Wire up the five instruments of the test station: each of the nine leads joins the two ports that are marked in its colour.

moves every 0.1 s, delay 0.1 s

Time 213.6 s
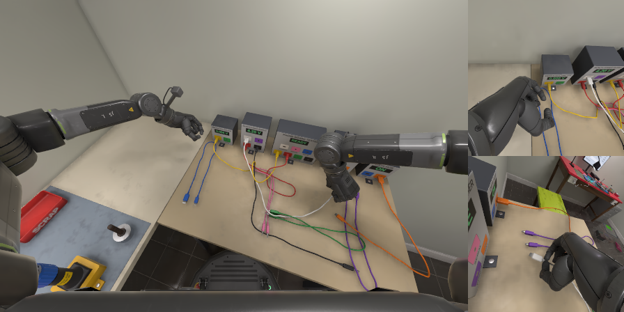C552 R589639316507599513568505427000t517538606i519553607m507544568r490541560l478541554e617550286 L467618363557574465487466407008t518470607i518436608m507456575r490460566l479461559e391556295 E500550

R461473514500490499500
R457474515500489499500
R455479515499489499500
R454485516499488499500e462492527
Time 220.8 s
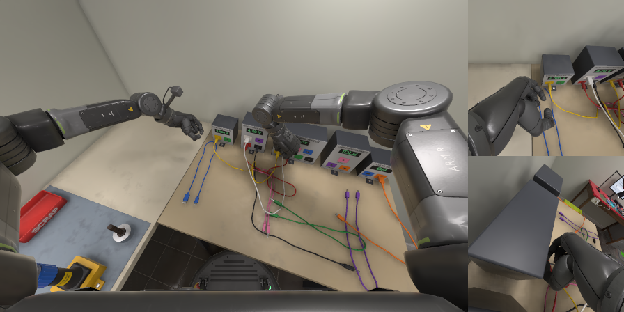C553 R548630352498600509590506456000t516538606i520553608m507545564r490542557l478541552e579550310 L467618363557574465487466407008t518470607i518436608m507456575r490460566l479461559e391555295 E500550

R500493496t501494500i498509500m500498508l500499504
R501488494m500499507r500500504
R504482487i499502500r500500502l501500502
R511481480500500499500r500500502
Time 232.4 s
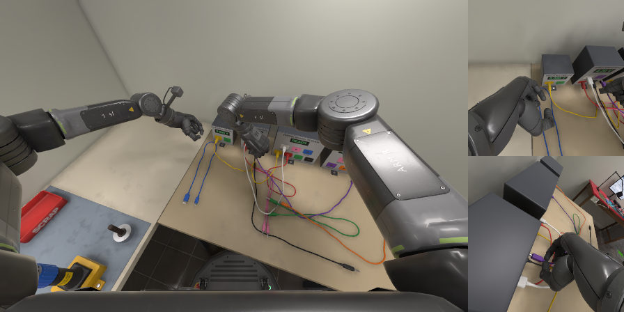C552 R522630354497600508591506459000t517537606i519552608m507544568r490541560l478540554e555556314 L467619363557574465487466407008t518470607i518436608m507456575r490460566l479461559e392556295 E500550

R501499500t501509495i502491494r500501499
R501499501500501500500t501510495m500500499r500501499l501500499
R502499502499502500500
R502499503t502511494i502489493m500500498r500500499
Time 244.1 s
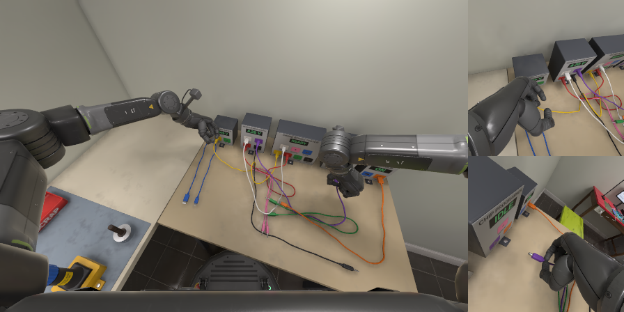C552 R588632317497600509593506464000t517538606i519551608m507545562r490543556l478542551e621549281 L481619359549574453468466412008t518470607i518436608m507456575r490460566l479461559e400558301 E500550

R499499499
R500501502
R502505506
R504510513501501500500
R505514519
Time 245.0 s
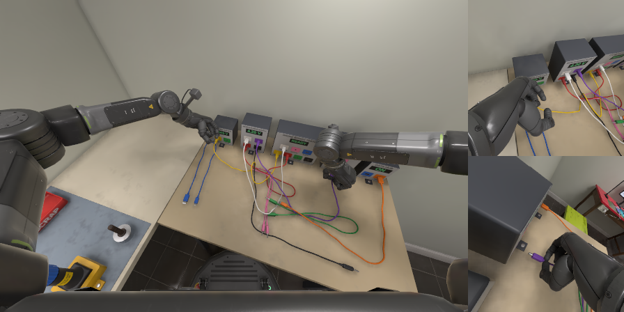C552 R592640328498599510593506463000t517538606i519552608m507545562r490543556l478542551e617552286 L481619359549574453468466412008t518470607i518436608m507456575r490460566l479461559e400557301 E500550

R502501508
hold
hold
hold
R501499502
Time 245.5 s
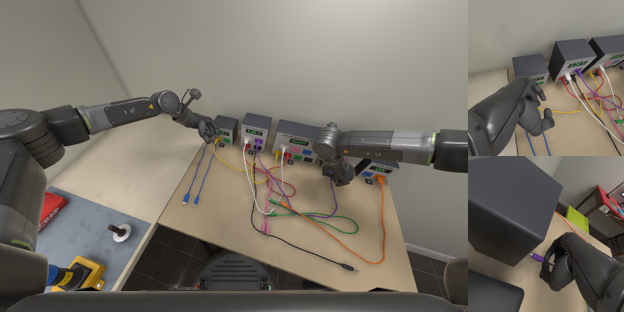C552 R593641332497599511593506463000t517538606i519552608m507545562r490543556l478542551e616553287 L481619359549574453468466412008t518470607i518436608m507456575r490460566l479461559e400557301 E500550

R502499505
R501499505
R500498504
R500498503
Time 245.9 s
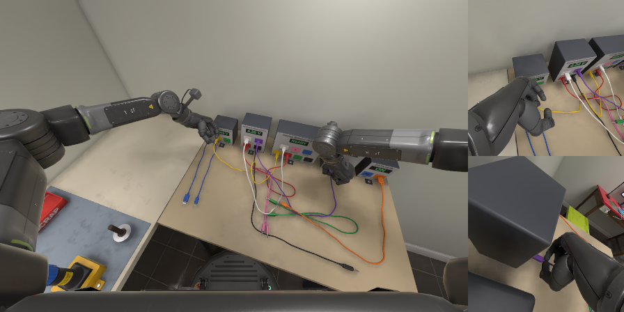C552 R593641334497599511593506463000t517538606i519552608m507545562r490543556l478542551e615553288 L481619359549574453468466412008t518470607i518436608m507456575r490460566l479461559e400557301 E500550

R501499503
R501499503
R501499503
R500498503
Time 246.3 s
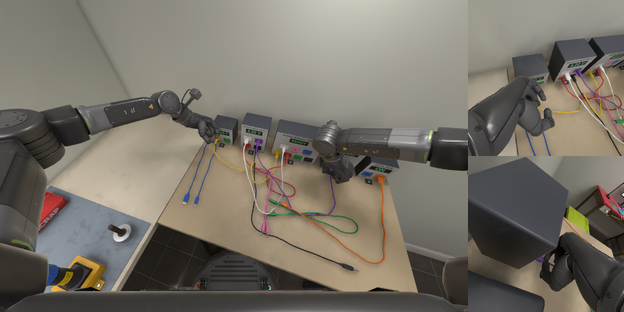C552 R594641335498599510593506463000t517538606i519552608m507545562r490543556l478542551e615554289 L481619359549574453468466412008t518470607i518436608m507456575r490460566l479461559e400557302 E500550

hold
hold
hold
R502497504
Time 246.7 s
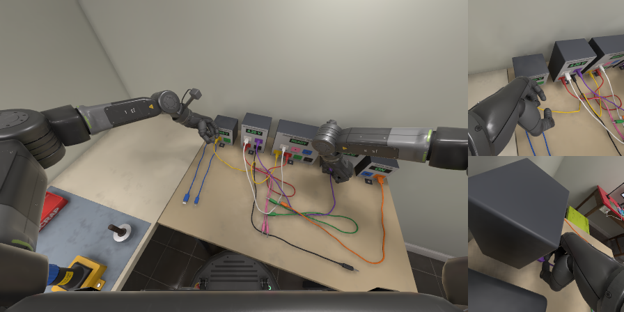C552 R594641335498599510593506463000t517538606i519552608m507545562r490543556l478542551e615554289 L481619359549574453468466412008t518470607i518436608m507456575r490460566l479461559e400558302 E500550

R503496507
R504496509
R503496510
R503497511
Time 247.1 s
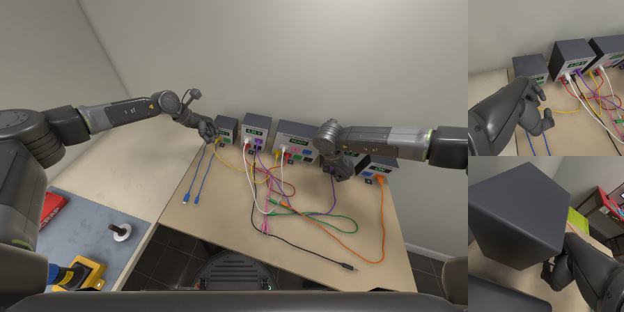C552 R595641337498599510593506463000t515538606i519552608m507545562r490543556l478542551e614553290 L482619359549574454468466412008t518470607i518436608m507456575r490460566l479461559e400558302 E500550

R503497513
R502498511
R501498509
R500498505
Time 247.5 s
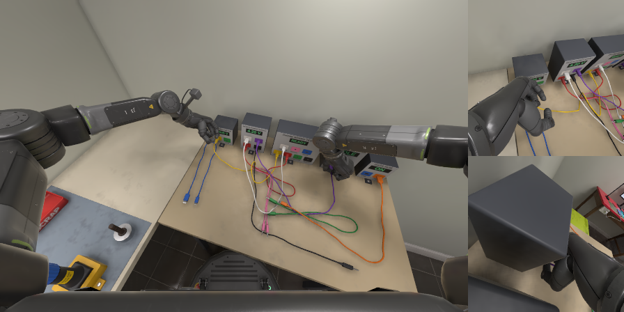C552 R595641338498600510593506463000t515538606i519552608m507545562r490543556l478542551e614554290 L482619360549574454468466412008t518470607i518436608m507456575r490460566l479461559e400558303 E500550

R499498501
R499498500
hold
hold
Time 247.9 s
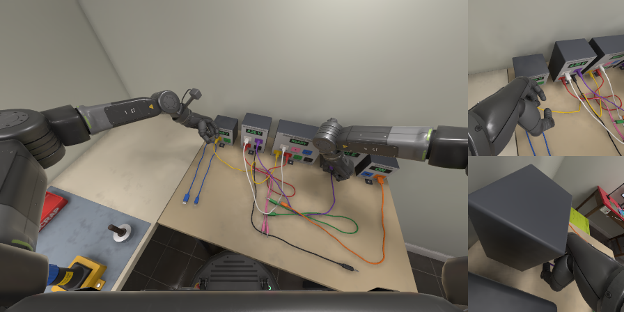C552 R595641337498599510593506463000t515538606i519552608m507545562r490543556l478542551e614553289 L481619359549574453468466412008t518470607i518436608m507456575r490460566l479461559e400558302 E500550

hold
R499498499t504513493i503488492m500500501r500500501l500500501
R498498497t503506496i501496496m500499505r500498503l501499503
Rt502498500i499506499m499500507r500497505l501498507
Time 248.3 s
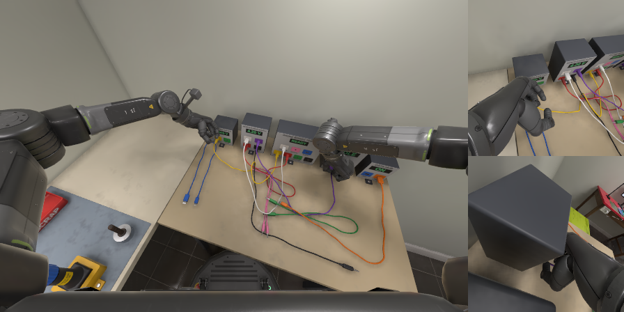C552 R594641336498599511593506463000t516538607i519552608m507545564r490543557l478541552e614553289 L481619359549574453468466412008t518470607i518436608m507456575r490460566l479461559e400558301 E500550

R499498497t501495501i499510500m499499506r500498508l500498504
R499493495t501494501i499510500l500499502
R499488493t500496500i499505501m500500502r500500504l500500502
R496481487500498500500m500500502r500500502
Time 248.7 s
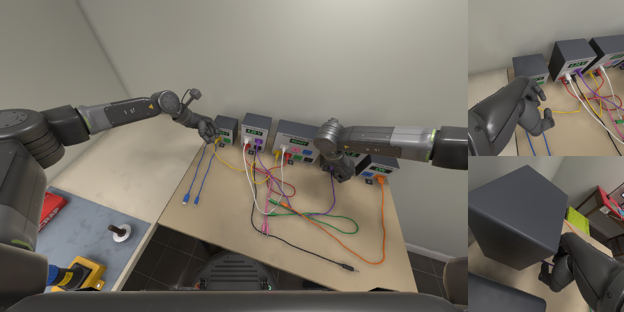C552 R594639335498599511593506463005t518533607i518562607m506544570r490540564l478539556e615553288 L481619359549574453468466412008t518470607i518436608m507456575r490460566l479461559e400557301 E500550

R494477480499494501500i500499500m500500502
R491482472497489501500m500500502l501500502e510489487
R488493468495485501500m500500502
R487499467495483500500m500500502
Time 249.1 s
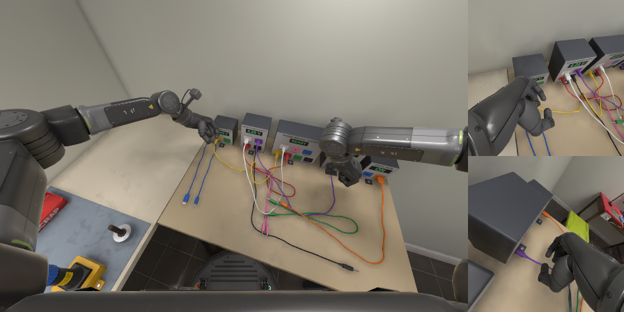C552 R590632324495600507597506476005t517532606i518562608m506544572r490540566l479539559e620549282 L481619359549574453468466412008t518470607i518436608m507456575r490460566l479461559e400558302 E500550

R486500467495482500500m500500502
R486500466495483500500
R486500466494483500500
R486499466495482500500
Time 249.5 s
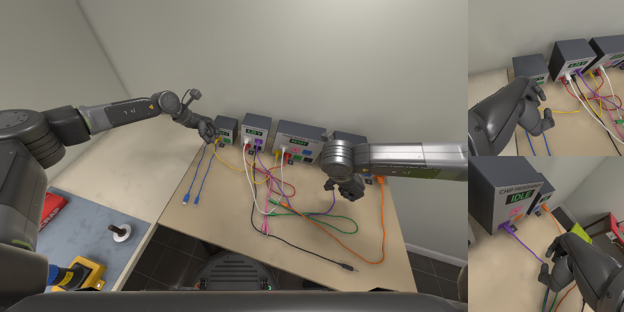C552 R585633312494600499600506498005t517532606i518562608m506543574r490540566l479539560e622549279 L481619359549574453468466412008t518470607i518436608m507456575r490460566l479461559e400558302 E500550

R486499466495482499500
R487500470495484499500e499499502
R489500474496487499500
R492499481497491499500
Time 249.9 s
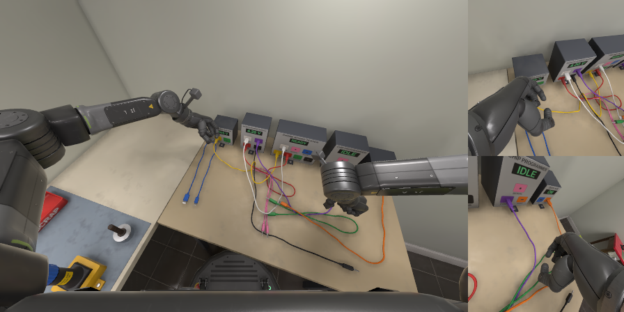C552 R580632297497600490597505524005t517532606i518562608m506543574r490540566l479539560e623548278 L481618359549574453468466412008t518470607i518436608m507456575r490460566l479461559e400557302 E500550

R495498488498494500500
R498499494499497500500
hold
hold
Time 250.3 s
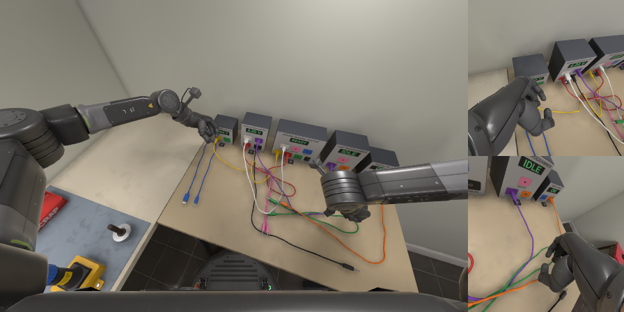C552 R579632294498599489595505529005t517532606i518562608m506543574r490540566l479539560e623549278 L481618359549574454468466412008t518470607i518436608m507456575r490460566l479461559e400557302 E500550

hold
R498499500 L499499499
R498499501 L497499498 B500500498
R497499502500499500500 L494499498500499500500 B500500495
R496499503500498500500 L492499498500498500500 B500500492
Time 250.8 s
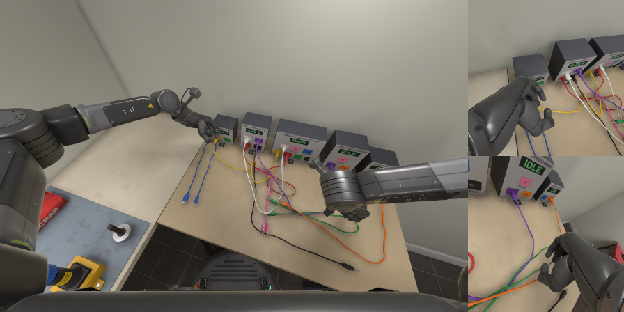C552 R578632295498599489595505529005t517532606i518562608m506543574r490540566l479539560e623549278 L481618359549574453468466412008t518470607i518436608m507456575r490460566l479461559e399557301 E500550

R495499504500498500500 L490499498500498500500 B500500490
R494499506500497500500 L488499497500498500500 B500501487
R493499507500497500500 L487499496500497500500 B500501485
R491499508500497500500 L485499496501496500500 B500501483
